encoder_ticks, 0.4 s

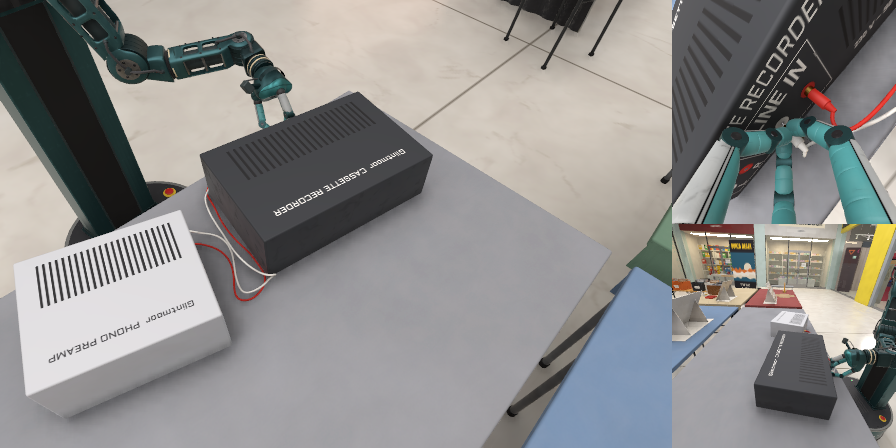R joints -50 15 83 -82 -69 -108, 527 223 861, 65 -29 -70, -70 12 -71, 0, tips 0 1 144, 10 6 151, -10 6 151. Torso joints 655. Base. Camera 1076 -381 1563, -33 52 -79, 80 60 6
1474,2221,2994,1117,1263,818,0,0,1,144,10,6,151,-10,6,151,655,0,0,2048

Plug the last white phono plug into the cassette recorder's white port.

1456,2212,3005,1113,1245,818,0,0,0,143,11,7,150,-10,7,150,655,0,0,2048
